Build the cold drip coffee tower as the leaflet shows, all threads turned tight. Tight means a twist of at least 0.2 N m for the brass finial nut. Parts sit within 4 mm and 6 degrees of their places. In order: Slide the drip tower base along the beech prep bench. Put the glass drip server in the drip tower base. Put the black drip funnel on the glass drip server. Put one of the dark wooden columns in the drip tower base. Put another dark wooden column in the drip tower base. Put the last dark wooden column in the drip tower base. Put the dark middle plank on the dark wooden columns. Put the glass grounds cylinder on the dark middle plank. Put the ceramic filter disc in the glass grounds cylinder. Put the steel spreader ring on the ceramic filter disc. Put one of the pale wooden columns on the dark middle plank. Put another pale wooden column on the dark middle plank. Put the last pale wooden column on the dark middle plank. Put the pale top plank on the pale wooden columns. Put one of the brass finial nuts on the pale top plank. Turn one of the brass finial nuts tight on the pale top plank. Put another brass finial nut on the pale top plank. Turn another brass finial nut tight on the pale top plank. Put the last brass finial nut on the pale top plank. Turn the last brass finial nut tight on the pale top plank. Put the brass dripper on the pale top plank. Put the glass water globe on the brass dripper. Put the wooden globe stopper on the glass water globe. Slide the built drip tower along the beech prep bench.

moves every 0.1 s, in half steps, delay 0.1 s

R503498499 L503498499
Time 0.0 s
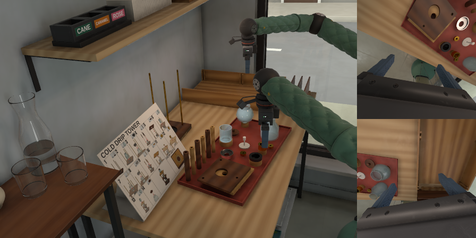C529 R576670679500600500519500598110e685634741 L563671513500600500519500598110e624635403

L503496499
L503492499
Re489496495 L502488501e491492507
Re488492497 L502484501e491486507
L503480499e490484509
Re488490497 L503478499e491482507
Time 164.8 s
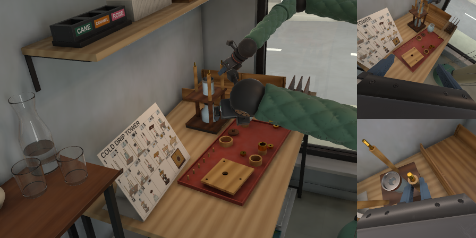C529 R538666661447571547566500575017e653597725 L533625476497564577600500503110e650607381

hold
R503498503500500500519
hold
hold
hold
R509488495
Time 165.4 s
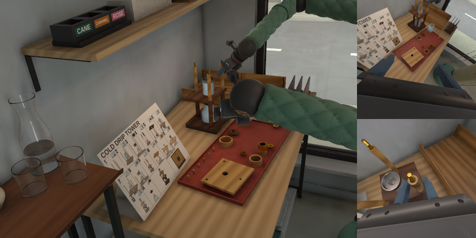C529 R538666661447571547566500575036e653597725 L533625475497564577600500503110e650607381

R521472485
R526464478
R524470478
R517488470498504499500
R507506457495510496500
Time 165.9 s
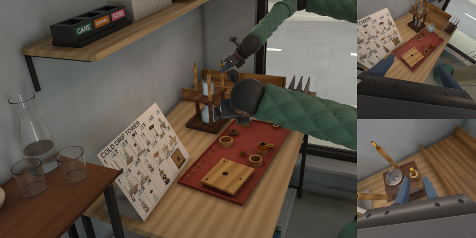C529 R543660656447571547566500575036e653595724 L533625475497564577600500503110e650607381

R501524435494518493525
R497538412491524490500
R495544401487530488500
R495548396485534489500
R497548397485536489500
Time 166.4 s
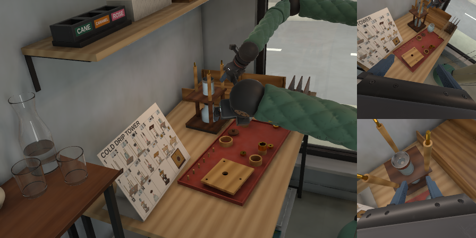C529 R542667638460577550578500563059e638599711 L533625475497564577600500503110e650607381

R497548397482538491500
R492548397480540492500
R491552397480542492500
R489552396479542493500
R488552393476544495500
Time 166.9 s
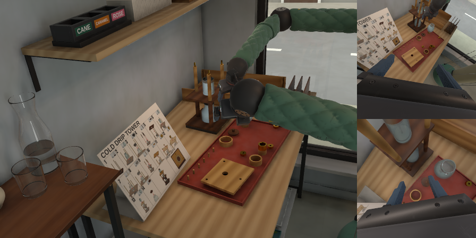C529 R539681611485587546595500532061e621612689 L533625476497564577600500503110e650607381

R484552396475544498500
R482552397476544501500
R480552397476544501500
R476552395477542503500
R475552399478540506500
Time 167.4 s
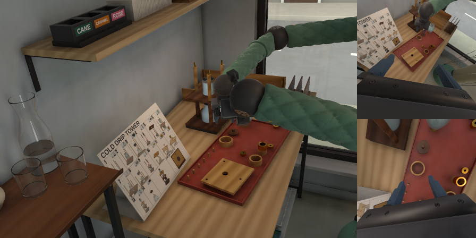C529 R534697580504596527599499487061e611632663 L533625475497564577600500503110e650607381

R475552399478540506500
R473552398479538509500
R472552395481536509500
R473550398483532510500
R473544407485528509500
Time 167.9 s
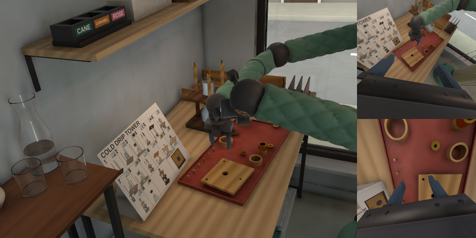C529 R526711553505600508589499454061e608644642 L533625475497564577600500503110e650607381

R479538420490522509500
R486526440492514508500
R492512466495508507500
R498502488
hold
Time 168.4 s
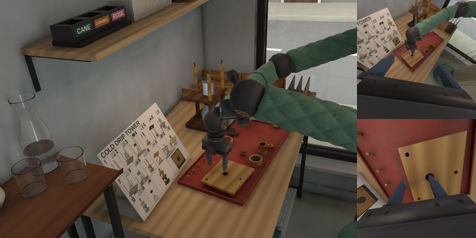C529 R521719537501600500581500441061e608649630 L533625475497564577600500503110e650607381

hold
hold
hold
hold
hold
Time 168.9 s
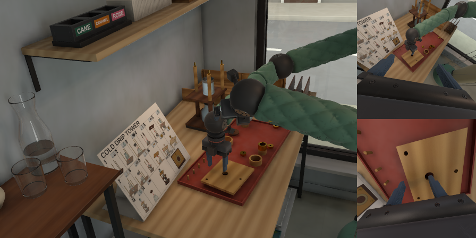C529 R521719536500600500581500441061e608649630 L533625475497564577600500503110e650607381

hold
hold
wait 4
R504508502
R506520502500502500500
R506526502
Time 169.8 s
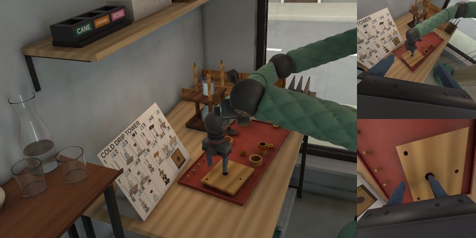C529 R522722537500600500581500441061e608650630 L533625475497564577600500503110e650607381

R504522502
R502510501
hold
hold
R504496502500500500474
hold
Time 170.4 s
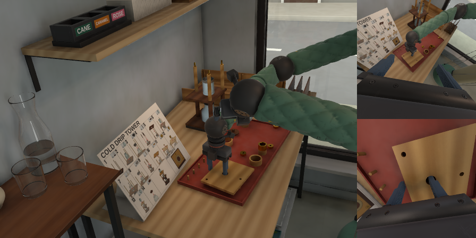C529 R522725537500600500580500441061e609651629 L533625475497564577600500503110e650607381

hold
hold
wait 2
R503476503
R503452503500502500500
R509432510500514500500
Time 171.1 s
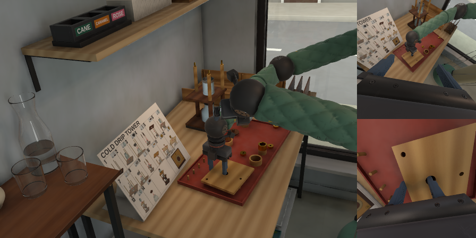C529 R522722537500600500580500441054e608649630 L533625475497564577600500503110e650607381

R518422520500526500500
R524408531498538499500
R529398540498548499500
R531398545500556500500
R529398546501558498500
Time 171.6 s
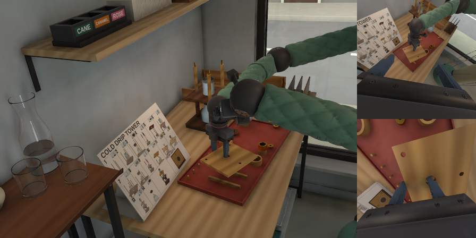C529 R526704542500600500562500422054e608643641 L533625476497564577600500503110e650607381

R526404547499560497500
R525410549499560497500
R524414551500560500500e504484532
R524416551500560500500e504486528
R521422554501560498500
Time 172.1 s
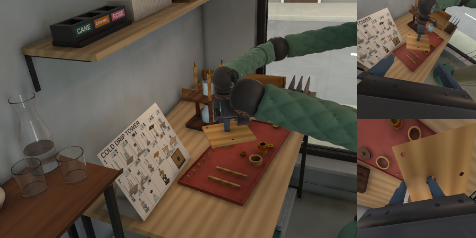C529 R532680555500600500514500401054e609636656 L533625475497564577600500503110e650607381

R520424556499560497500
R518428557498560499500e505464535
R516432561500560500500e507446542
R513434564500560500500e506448537
R511438567500560500500e512442544
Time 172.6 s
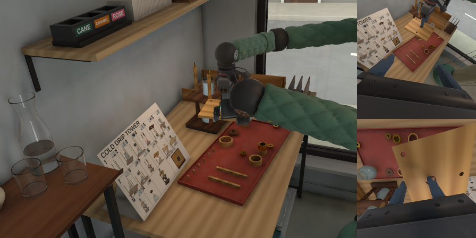C529 R537660570500600500455500411054e613625672 L533625476497564577600500503110e650607381

R510442571500560500500e516448545
R508446575500560500500e516468539
R505456578498560499500e516484535
R501458581498558499500e519470538
R497464585500558500500e522454541
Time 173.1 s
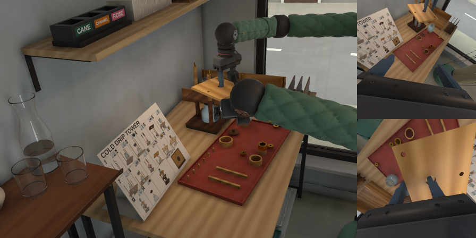C529 R538647589500600500415500447054e620614687 L533625476497564577600500503110e650607381

R496468589500560500500e523464540
R494474595500560500500
R490478598500558500500
R486484602500558500500
R485488606500560500500
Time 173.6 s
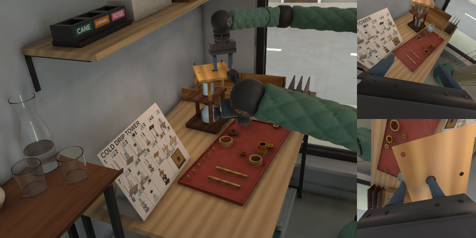C529 R536641613501600500400501498054e628608700 L533625476497564577600500503110e650607381

R481494609499558502500
R481500609501554503500
R481506598502544501500
R483508584500536500500
R488508556500522500500
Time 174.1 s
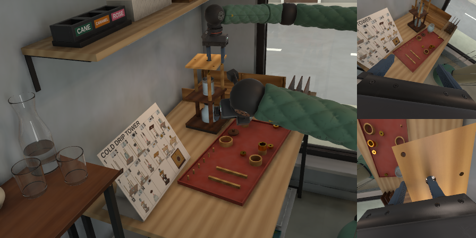C529 R530642640500600500410501544054e636609709 L533625476497564577600500503110e650607381

R496508531502512501500
R501504513
hold
R503494503499500502500
hold
